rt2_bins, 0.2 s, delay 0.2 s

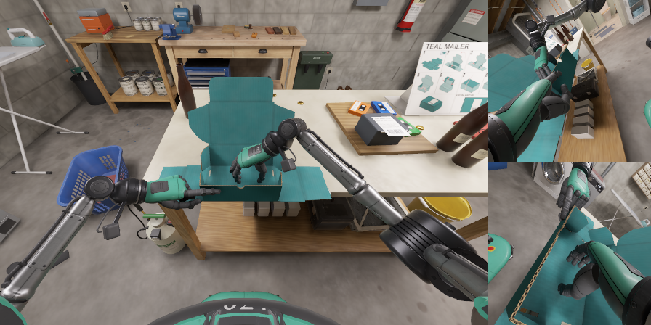R 451 -15 917, 0 0 -100, 4 100 0, 51, tips 15 13 124, 21 79 125, 4 79 125, -13 80 121, -28 82 109. L 360 155 908, 11 -32 -94, -31 89 -34, 0, tips 32 -83 88, 28 -143 98, 6 -40 64, -10 -38 59, -21 -37 54. Base. Head 0 45. Camera 99 0 1385, 67 0 -74, 0 -100 0

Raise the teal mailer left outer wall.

0 128 128 128 128 128 128 125 128 128 128 128 128 128 128 128 128 128 128 128 128 128 128 122 131 128 131 129 128 255 128 128 128 127 128 128 128 128 128 128 128 128 128 128 128 128 128 128 128 128
